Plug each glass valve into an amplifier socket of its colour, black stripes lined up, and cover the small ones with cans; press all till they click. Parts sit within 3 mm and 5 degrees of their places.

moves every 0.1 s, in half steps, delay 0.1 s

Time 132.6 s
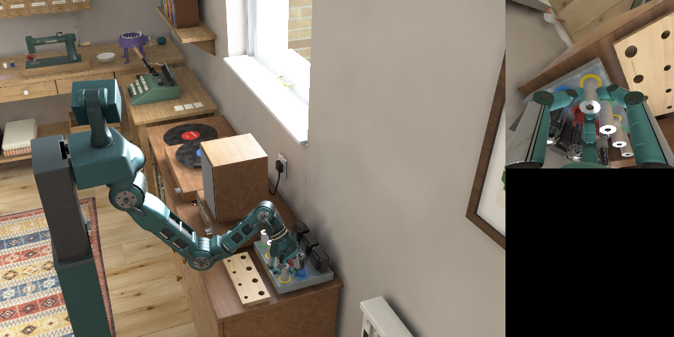C531 R519806582504599513423495563021t500481650i518510651m484509651e447786580

R498496498
hold
hold
R498498500t500520490i474485484m525486484
R498500500t500499500i499500500m501500500
Ri501500500m499500500
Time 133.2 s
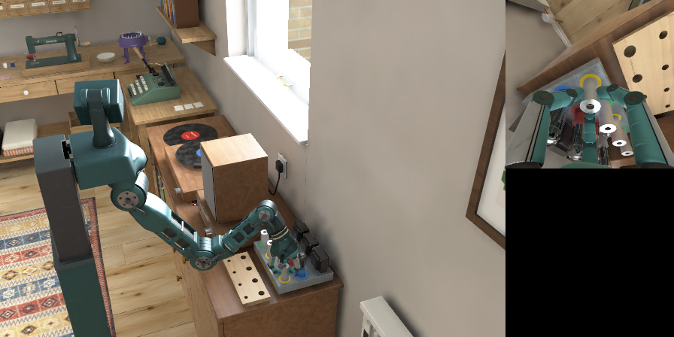C531 R519806582503599513423494563023t500481651i518510651m484509651e448786580

R498500498t500499500
R498490498t500499499i500500499m499500499
R498476498t500498499i501501499m499501499
R498458498t500493500i505503500m493504500
R497446497t500495501m494503500
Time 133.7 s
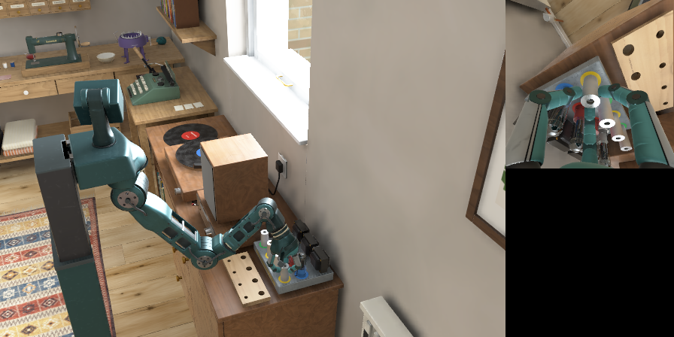C531 R519803582503599514423494563029t500477650i521512651m481511651e449785580

R502432498499500496500t500491502i508504501m491505501
R506424501500500490500t500488501i510506501m489506501
R512424506503500485500
R514434507506500482500t500494500
R514450507508500482500
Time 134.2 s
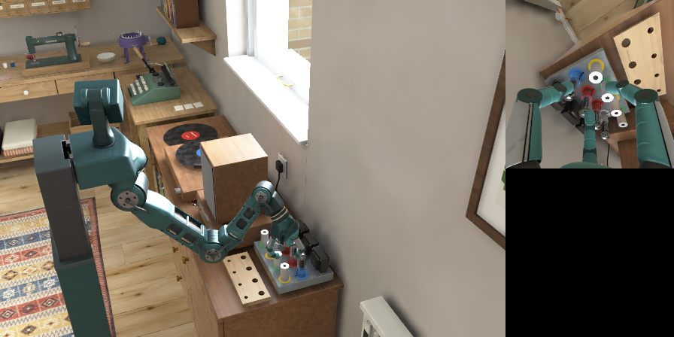C531 R521785583511598514423500563059t500462652i532519652m468519652e456779581

R509466504509500486500
R502484502506500492500
hold
hold
R498500498
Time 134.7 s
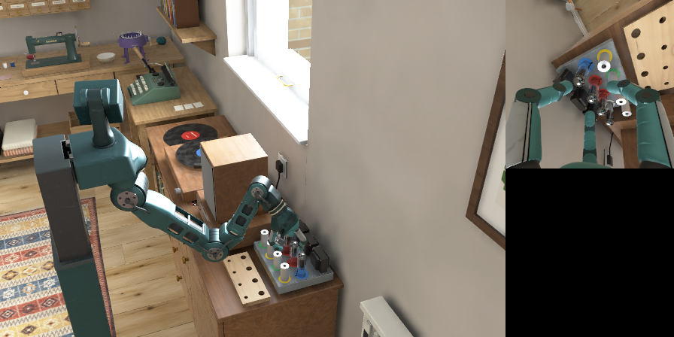C531 R523778584519596519423503563061t500461652i533519652m467519652e458777580

hold
hold
hold
hold
hold
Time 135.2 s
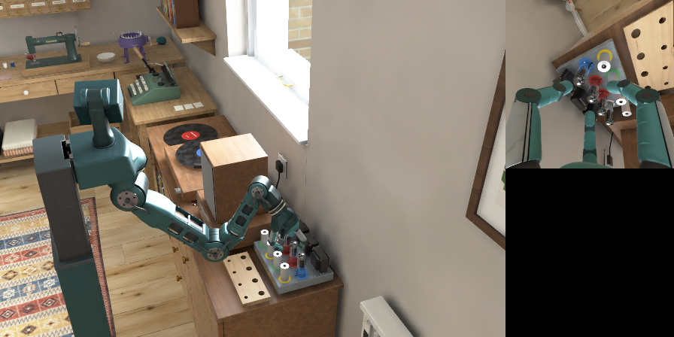C531 R523778584519596519423503563061t500461652i533519652m467519652e458777580

hold
hold
hold
hold
hold
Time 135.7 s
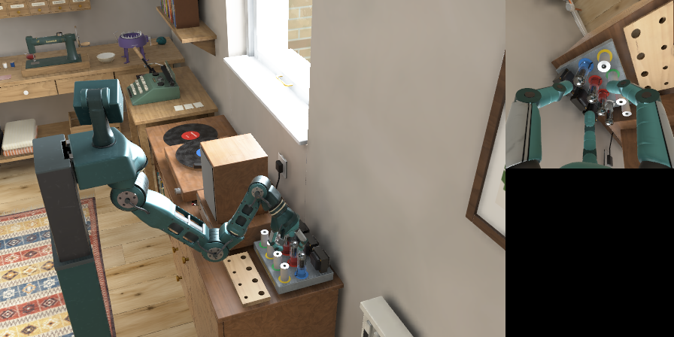C531 R523778584519596519423503563061t500461652i533519652m467519652e458777580

done
